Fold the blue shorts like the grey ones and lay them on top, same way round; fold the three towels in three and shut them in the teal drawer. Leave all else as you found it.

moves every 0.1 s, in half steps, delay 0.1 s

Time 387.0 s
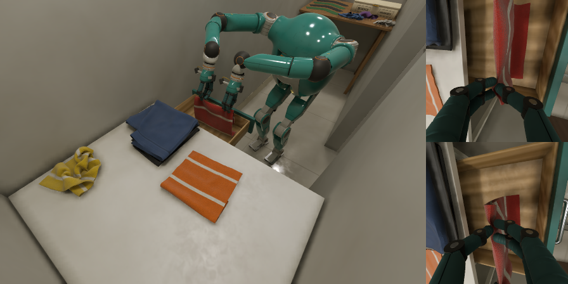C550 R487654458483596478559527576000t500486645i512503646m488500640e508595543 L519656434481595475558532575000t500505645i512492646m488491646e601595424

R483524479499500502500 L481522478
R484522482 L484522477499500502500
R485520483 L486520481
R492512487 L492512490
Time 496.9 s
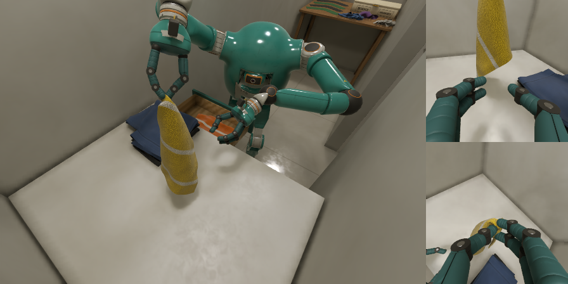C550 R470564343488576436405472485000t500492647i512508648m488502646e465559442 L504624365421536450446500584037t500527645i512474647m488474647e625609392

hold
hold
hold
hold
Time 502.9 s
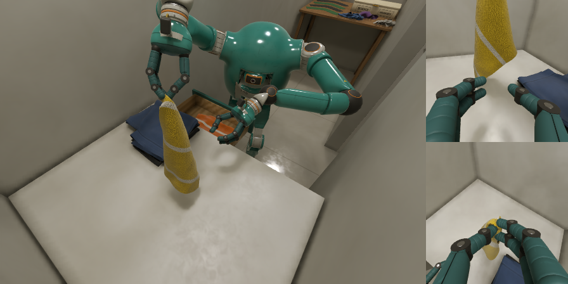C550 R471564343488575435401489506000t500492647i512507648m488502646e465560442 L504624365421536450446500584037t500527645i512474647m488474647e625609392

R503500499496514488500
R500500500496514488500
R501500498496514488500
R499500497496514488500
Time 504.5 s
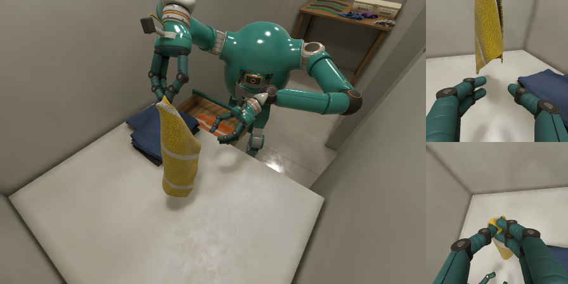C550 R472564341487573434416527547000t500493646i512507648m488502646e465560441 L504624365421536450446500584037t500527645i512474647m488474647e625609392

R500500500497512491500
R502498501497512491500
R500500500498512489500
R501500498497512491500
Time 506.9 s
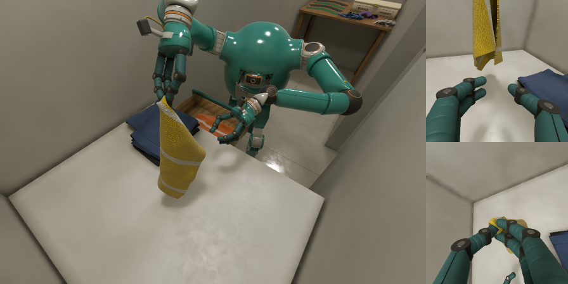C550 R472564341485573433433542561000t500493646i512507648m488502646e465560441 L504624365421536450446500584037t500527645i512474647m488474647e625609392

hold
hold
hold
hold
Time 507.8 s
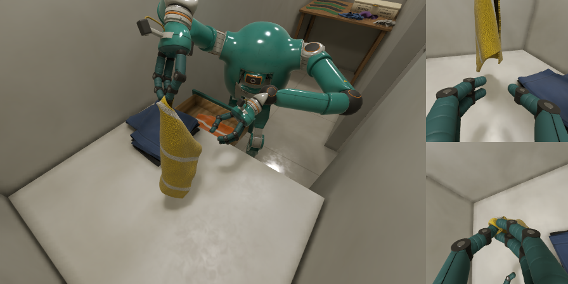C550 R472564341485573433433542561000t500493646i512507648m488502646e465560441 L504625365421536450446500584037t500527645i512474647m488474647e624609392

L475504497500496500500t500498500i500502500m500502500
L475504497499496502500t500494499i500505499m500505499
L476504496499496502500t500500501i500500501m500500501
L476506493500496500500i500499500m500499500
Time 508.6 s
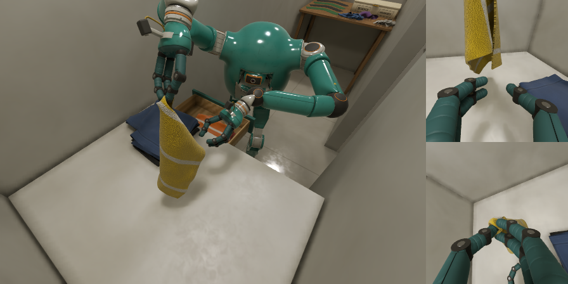C550 R472564341485573433433542561000t500493646i512507648m488502646e465560441 L493627363425534444441500580032t500525646i512476647m488476647e611613392

L475504487500496500500
L475506487499496502500
L475506487499496502500
L477506487500496500500e473498504
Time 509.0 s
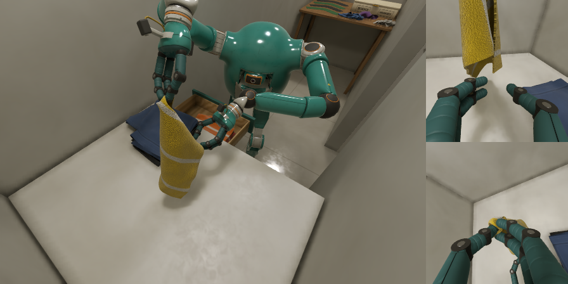C550 R472564341485573433433542561000t500493646i512507648m488502646e465560441 L487628360426534442438500579032t500525646i512476647m488476647e604614393

L479504485500496500500e478498504
L479506485499496502500e477502506
L480504486
L480504486499498502500
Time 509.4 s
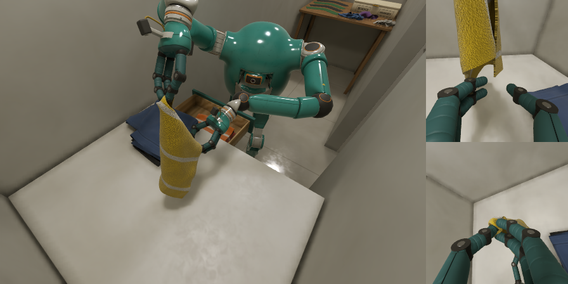C550 R472564341485573433433542561000t500493646i512507648m488502646e465560441 L482629357428533440436500577032t500525646i512476647m488476647e599614394

L484504484
L486504488500498500500
L493502493
L497500498
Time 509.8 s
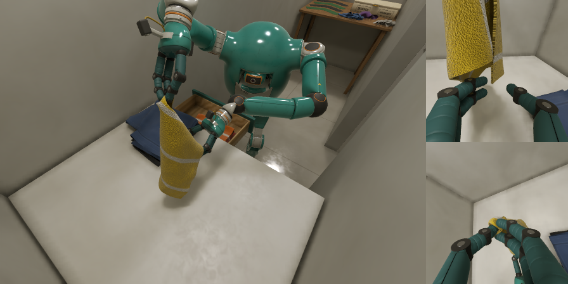C550 R472564341485573433433542561000t500493646i512507648m488502646e465560441 L479630354428533439435500576032t500525646i512476647m488476647e595614395

hold
hold
hold
L501500491500502500500
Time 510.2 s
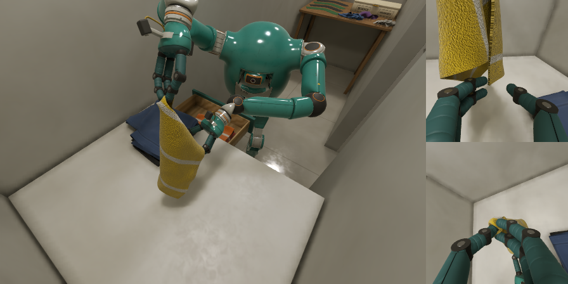C550 R472564341485573433433542561000t500493646i512507648m488502646e465560441 L479630353428533438435500576032t500525646i512476647m488476647e595614395

L501500484499504502500
L501500481499506502500
L499500480500508500500
L496498481500506500500
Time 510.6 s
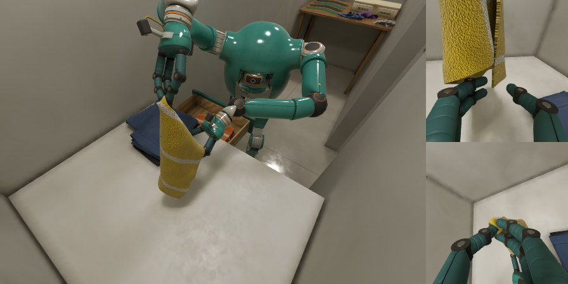C550 R472564341485573433433542561000t500493646i512507648m488502646e465560441 L478630350426532441438500578032t500525646i512476647m488476647e596613394

L492500483500504500500
L489502488
L486504488
L482504490
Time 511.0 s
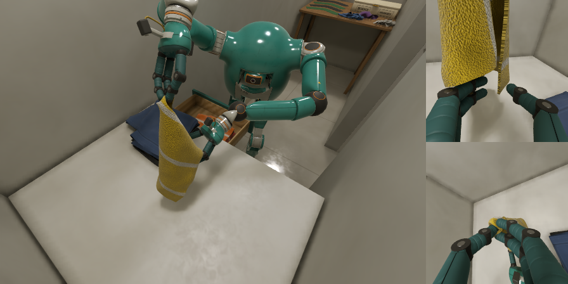C550 R472564341485573433433542561000t500493646i512507648m488502646e465560441 L477630347424532443440500580032t500525646i512476647m488476647e594612395

L481504492
L482506495
L482508498
hold
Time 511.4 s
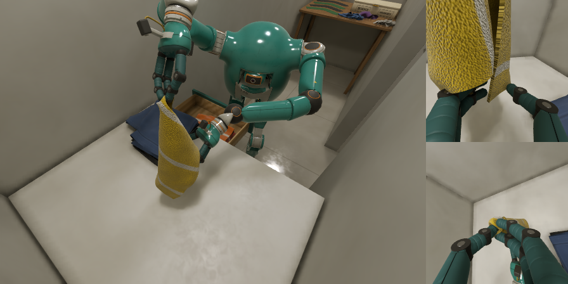C550 R472564341485573433433542561000t500493646i512507648m488502646e465560441 L472631345424532443440500580032t500525646i512476647m488476647e589612396

hold
hold
hold
hold
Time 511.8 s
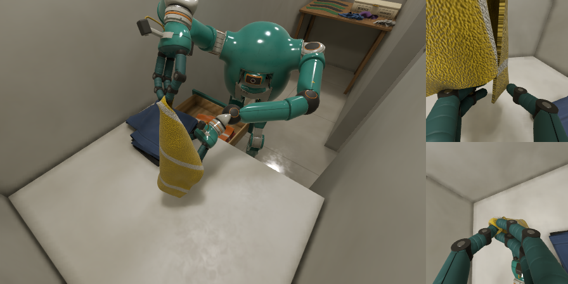C550 R472564341485573433433542561000t500493646i512507648m488502646e465560441 L472632345424532443440500580032t500525646i512476647m488476647e589613396

hold
hold
hold
hold
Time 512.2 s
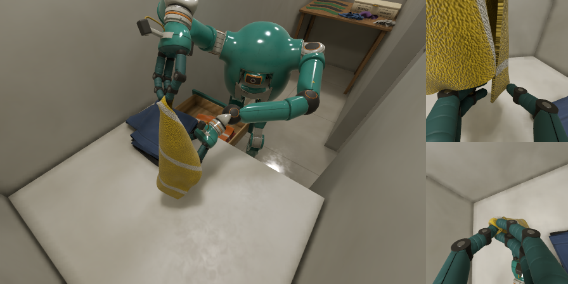C550 R472564341485573433433542561000t500493646i512507648m488502646e465560441 L472632345424532443440500580032t500525646i512476647m488476647e589613396

hold
hold
hold
hold
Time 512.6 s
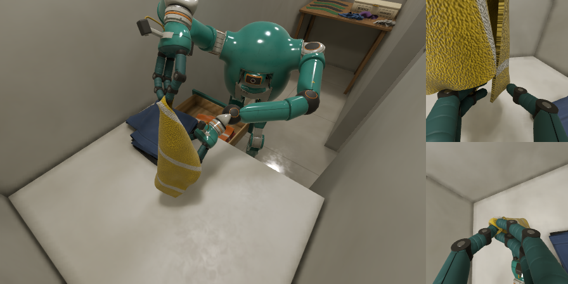C550 R472564341485573433433542561000t500493646i512507648m488502646e465560441 L472632345424532443440500580032t500525646i512476647m488476647e589613396

hold
hold
hold
hold
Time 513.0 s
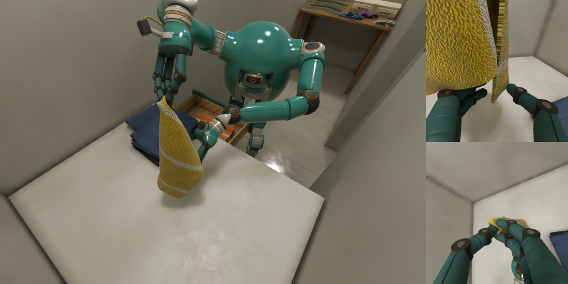C550 R472564341485573433433542561000t500493646i512507648m488502646e465560441 L472632345424532443440500580032t500525646i512476647m488476647e589613396

L498494499t500497500i500503500m500503500
L497490501t500495500i500505500m500505500
L497488501t500495500i500505500m500505500
L497488501t500495500i500505500m500505500
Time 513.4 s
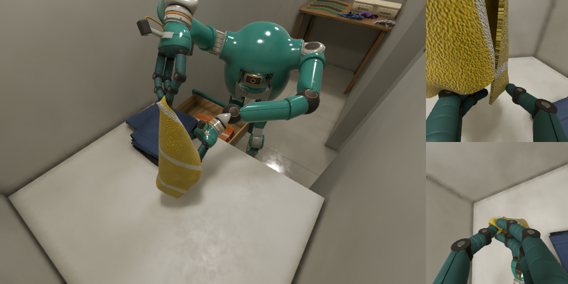C550 R472564341485573433433542561000t500493646i512507648m488502646e465560441 L471631345424532443440500580026t500522646i512479647m488479647e588611396

L499490502t500495500i500505500m500505500
L499494502t500495500i500505500m500505500
L500496500t500495500i500505500m500505500
Lt500495500i500505500m500505500
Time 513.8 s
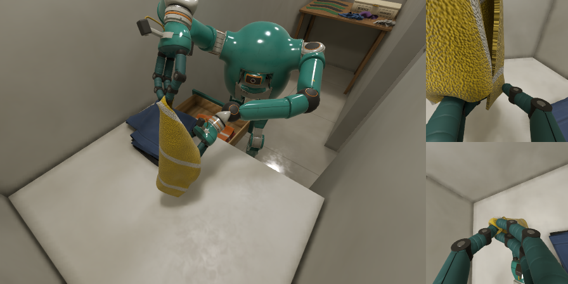C550 R472564341485573433433542561000t500493646i512507648m488502646e465560441 L471629345424532443440500580015t500516646i512484647m488484647e588610396

Lt500495500i500505500m500505500
Lt500495500i500505500m500505500
Lt500495500i500505500m500506500
Lt500495500i500505500m500506500
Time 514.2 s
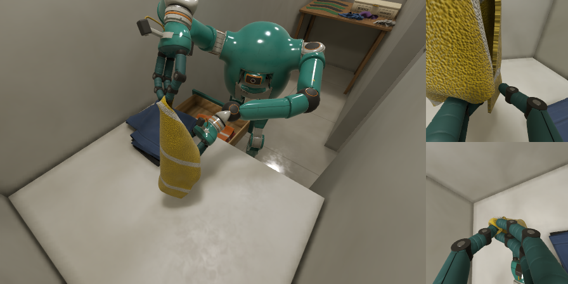C550 R472564341485573433433542561000t500493646i512507648m488502646e465560441 L471628345424532443440500580003t500510646i512490647m488490647e588610396

Lt500495500i500506500m500506500
Lt500494499i500506499m500507499
Lt500498499i500507499m500508499
Lt500492496i500507497m500508497
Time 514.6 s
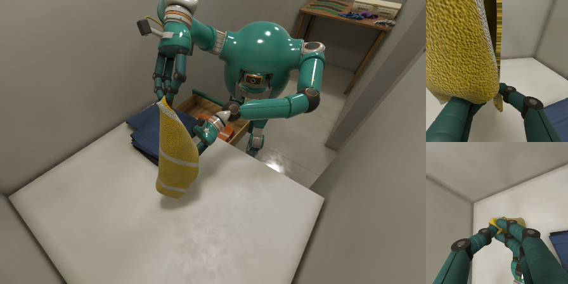C550 R472564341485573433433542561000t500493646i512507648m488502646e465560441 L471628345424532443440500580000t500508647i512493648m488493648e588610396

Lt500480490i500515493m500516492
Lt500470483i500522488m500522487
Lt500469481i500523487m500524486
Lt500470481
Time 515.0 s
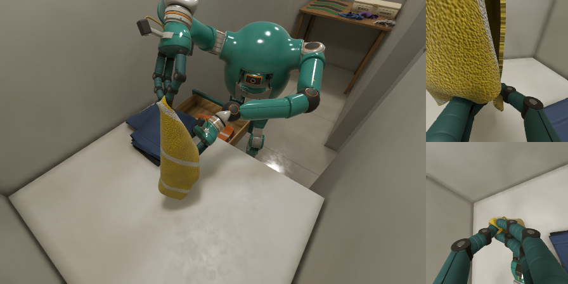C550 R472564341485573433433542561000t500493646i512507648m488502646e465560441 L471629345424532443440500580000t500507646i512495647m488495648e588610396

hold
hold
hold
hold
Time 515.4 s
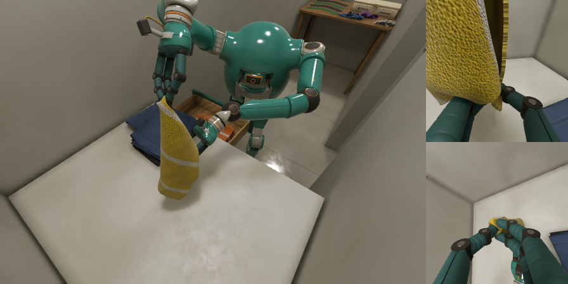C550 R472564341485573433433542561000t500493646i512507648m488502646e465560441 L471629345424532443440500580000t500506646i512495647m488495647e588610396

hold
hold
hold
hold
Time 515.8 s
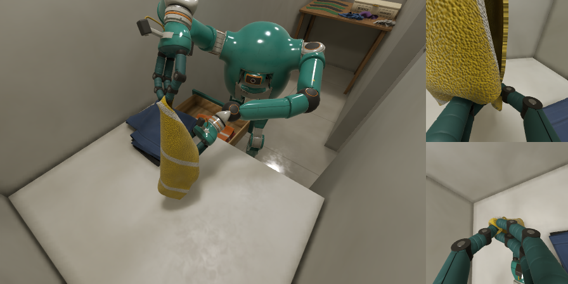C550 R472564341485573433433542561000t500493646i512507648m488502646e465560441 L471629345424532443440500580000t500506646i512495647m488495647e588610396

hold
hold
R499502502499506494500 L504496505501500498500
R497502501498512489500 L509492511504500498500
R496502499497514486500 L511488515505500496500
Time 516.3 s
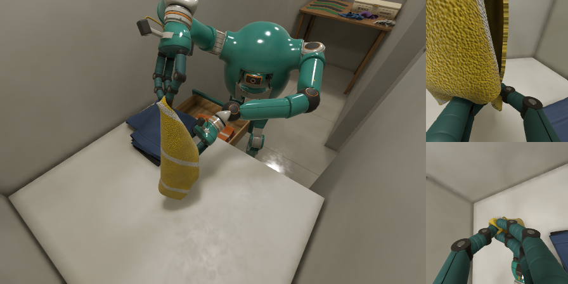C550 R472564341485573433436544563000t500493646i512507648m488502646e465560441 L472628346425533443440500580000t500506646i512495647m488495647e589609396

R498502499497514486500 L511488515503500495500
R497502501496514485500 L513488513503500495500
R497502501496514485500 L511490515505500496500
R496502499496516485500 L511488515505498496500
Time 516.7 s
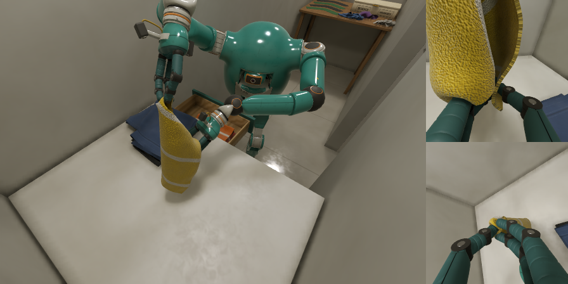C550 R471565341486573433449552568000t500493646i512507648m488502646e464561441 L475626349426537444440499580000t500506646i512495647m488495647e592606395

R498502499496516485500 L511488515505498496500
R498502499497516483500 L511488515505500496500
R497502501497516483500 L511488515505500496500
R497504501497518483500 L511486515505498496500
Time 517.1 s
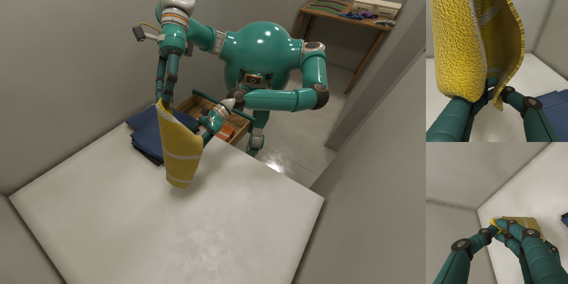C550 R471565341487573433464559572000t500493646i512507648m488502646e464562441 L477623353427541445439498579000t500506646i512495647m488495647e594603394

R496504499497518483500 L512488518505498496500
R496504499497518483500 L512488518506500495500
R496504499495518482500 L511486515506500495500
R496504499495518482500 L511486515506500495500e506476499
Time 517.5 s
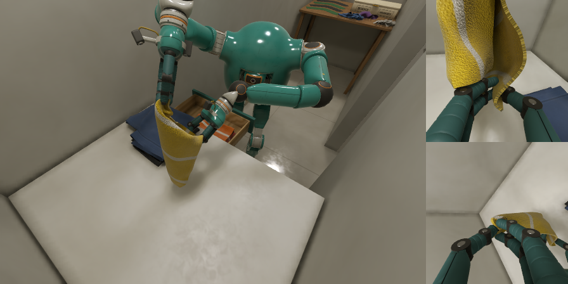C550 R470566341487573433482564574000t500493646i512507648m488502646e463562441 L480620356429546446438497579000t500506646i512495647m488495647e596600394

R496504499496518481500e497496505 L510488517506500495500e506476499
R496504499496520481500 L511486515506498495500
R494504501495520482500 L511484515508498496500
R496506499495520482500 L510488517508500496500
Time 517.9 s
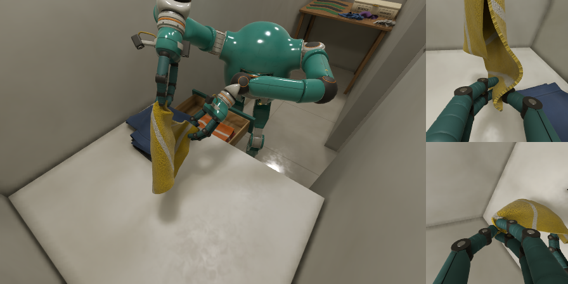C550 R469567341487573433503568574000t500493646i512507648m488502646e462562442 L483618360432551448437495578000t500506646i512495647m488495647e597595394

R496504499496520481500 L511486515508500496500
R496506499496518481500 L511486515508500496500
R494506501495520479500 L510486517507500493500
R494506501495520479500 L509486516507498493500
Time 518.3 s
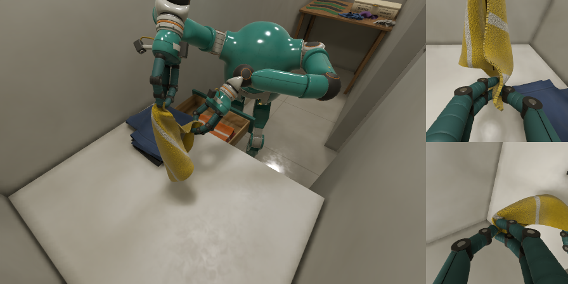C550 R468568340488573433524568570000t500493646i512507648m488502646e460563442 L485615363434557451437493577000t500506646i512495647m488495647e598592394

R496506499496520481500 L509486516508498496500
R496506499496520481500 L511486515508500496500
R496506499495520479500 L511486515508500496500
R493506500495520479500 L510486514509498494500
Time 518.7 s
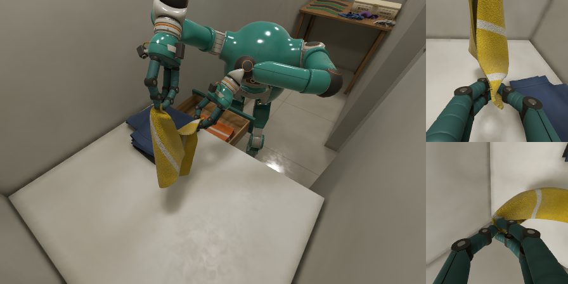C550 R467570340489573432545565562000t500493646i512507648m488502646e459564443 L487612367436562454436491576000t500506646i512495647m488495647e598589394

R493508500495522479500 L509486516509498494500
R496508499495522479500 L510486517508500496500
R496508499496520481500 L511486515508500496500
R496508499496520481500 L509486516509500494500
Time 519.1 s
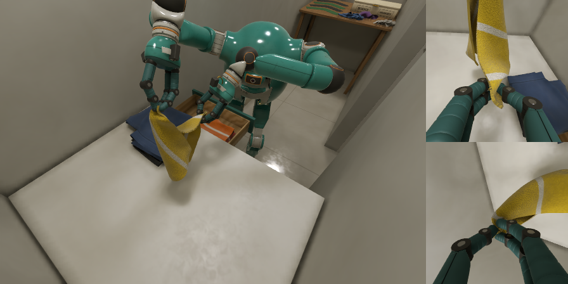C550 R465571340489572432564558551000t500493646i512507648m488502646e457565443 L490609370439567457435489575000t500506646i512495647m488495647e599586395

R493508500496520481500 L509488516507500493500
R494506501496512488500
hold
L500500500
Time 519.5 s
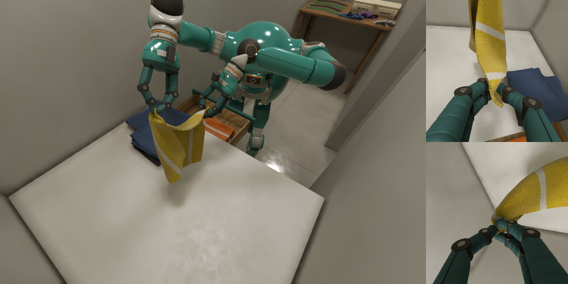C550 R464573340489572431575551542000t500493646i512506648m488502646e456567444 L491607373442571460434488575000t500506646i512495647m488495647e598584395

hold
hold
R498504499500510490500 L503492509506498499500
R497508498498518482500 L506486516509496497500
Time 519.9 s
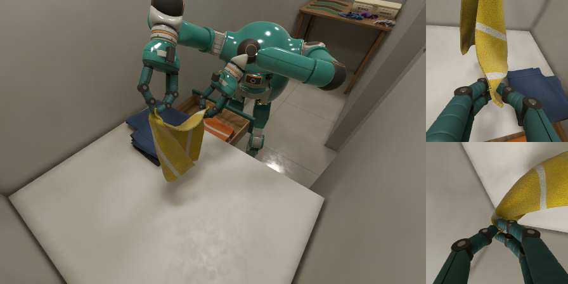C550 R464573340489572431576551541000t500493646i512506648m488502646e456567443 L491607373442571460434488574000t500506646i512495647m488495647e598584396

R494512498497520479500 L509484518511496495500
R493514500497520479500 L509486518510498492500
R493516500496520481500 L508486517510500492500
R493516500496520481500 L508484517512500493500
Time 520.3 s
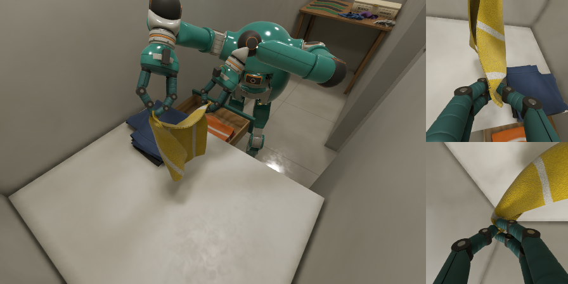C550 R463576340490573432588538527000t500493646i512506648m488502646e455568444 L493604377446576465432485572000t500506646i512495647m488495647e597580397

R491516499496522478500 L509484518512498493500
R493516500496520478500 L509486518509498494500
R492518502496520481500 L508488517509500494500
R493518500496520481500 L508488517512500493500
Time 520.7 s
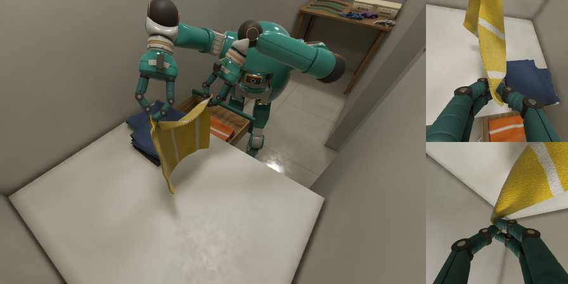C550 R461579340490572432596524512000t500494646i512506648m488502646e452571444 L495600381450581470431482570000t500506646i512495647m488495647e595577398

R496518499497520479500 L506488516512498493500
R494518501497520479500 L507490515509498494500
R494516501496518481500 L505492513509500494500
R494512501496518481500 L504492512509500494500
